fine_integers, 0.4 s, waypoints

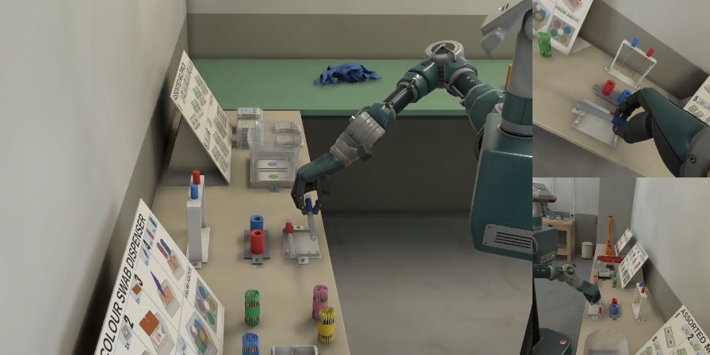R 467 -101 86, 4 20 -98, 92 38 12, 9, tips 15 35 125, 24 60 125, 6 59 126, -10 43 56, -22 42 51. Base. Camera 134 1177 854, 29 -84 -46, -94 -33 1
46672,-10053,8553,-16817,-25415,-2957,945,1502,3489,12454,2409,5968,12544,596,5901,12551,-1011,4296,5567,-2191,4197,5060,0,0,0

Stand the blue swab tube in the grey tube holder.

48948,-8497,13917,-17436,-30311,645,0,1617,4766,12048,2256,5319,12303,564,5245,12273,-1023,4324,5549,-2151,4197,5056,5,-4,1
